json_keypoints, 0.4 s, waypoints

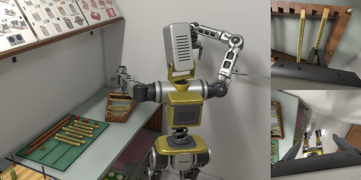R 376 -148 433, 0 0 -100, 0 -100 0, 110. L 619 313 69, 0 0 -100, 98 -21 0, 11. Base. Camera -1227 342 960, 90 -6 -42, -7 -100 -1
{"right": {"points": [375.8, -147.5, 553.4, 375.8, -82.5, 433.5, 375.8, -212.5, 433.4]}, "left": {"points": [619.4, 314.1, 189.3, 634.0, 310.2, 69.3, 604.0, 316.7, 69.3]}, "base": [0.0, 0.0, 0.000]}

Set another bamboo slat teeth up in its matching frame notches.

{"right": {"points": [375.3, -147.3, 553.6, 375.3, -82.3, 433.6, 375.3, -212.3, 433.5]}, "left": {"points": [619.3, 314.1, 187.3, 628.8, 311.4, 67.3, 609.3, 315.6, 67.3]}, "base": [0.7, 0.0, 0.000]}
